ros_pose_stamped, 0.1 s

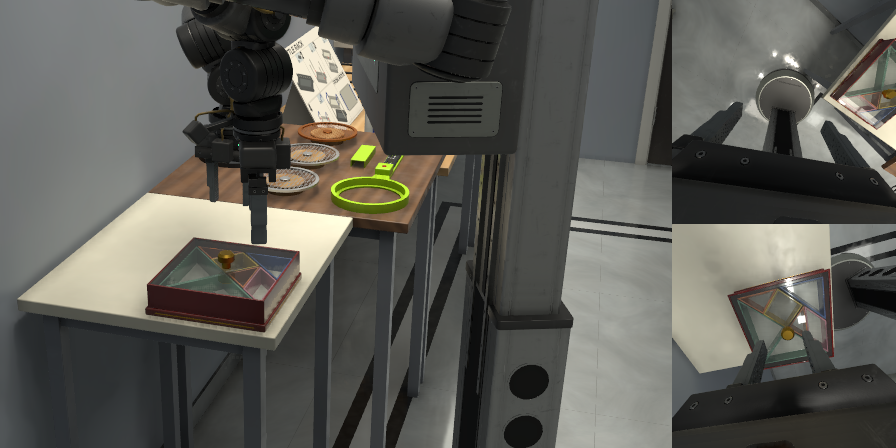R 328 -270 181, 0 0 -100, -94 35 0, 50. L 291 78 284, 0 0 -100, 0 -100 0, 110. Camera 327 1362 821, -10 -91 -39, -99 10 2
right_pose: {position: {x: 0.3283, y: -0.2696, z: 0.1811}, orientation: {x: -0.569, y: 0.822, z: 0.000, w: 0.001}}
right_gripper: {position: 0.0502}
left_pose: {position: {x: 0.2911, y: 0.0779, z: 0.2843}, orientation: {x: 1.000, y: 0.000, z: 0.000, w: 0.000}}
left_gripper: {position: 0.1100}

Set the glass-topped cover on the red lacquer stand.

right_pose: {position: {x: 0.3208, y: -0.2928, z: 0.1851}, orientation: {x: -0.570, y: 0.822, z: 0.001, w: -0.002}}
left_pose: {position: {x: 0.2911, y: 0.0773, z: 0.2844}, orientation: {x: 1.000, y: 0.000, z: 0.000, w: 0.000}}
